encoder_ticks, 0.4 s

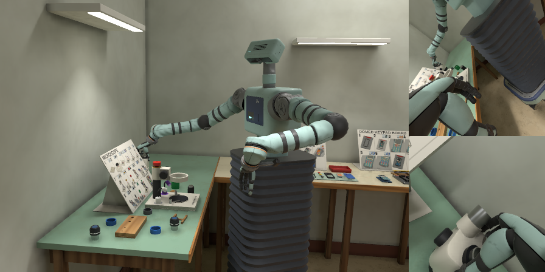R joints 31 51 -19 56 58 -53 34, 561 -535 122, 2 -1 -100, 94 -35 3, 49, tips 13 -3 105, 12 79 105, 5 38 53. L joints -4 84 -8 102 145 -88 -65, 304 415 221, 0 0 -100, 5 100 0, 50, tips 13 -8 105, 20 -70 106, 5 -70 105. Torso joints 335. Base. Camera 825 1514 631, -30 -94 -17, -95 30 2
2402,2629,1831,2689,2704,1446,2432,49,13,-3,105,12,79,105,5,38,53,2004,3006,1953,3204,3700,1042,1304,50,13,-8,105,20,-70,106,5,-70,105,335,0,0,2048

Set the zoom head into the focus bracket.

2268,2762,1877,2956,2913,1386,2284,34,15,35,104,16,35,98,5,38,53,2000,3006,1955,3204,3701,1042,1301,50,13,-8,105,19,-70,106,5,-70,105,335,0,0,2048
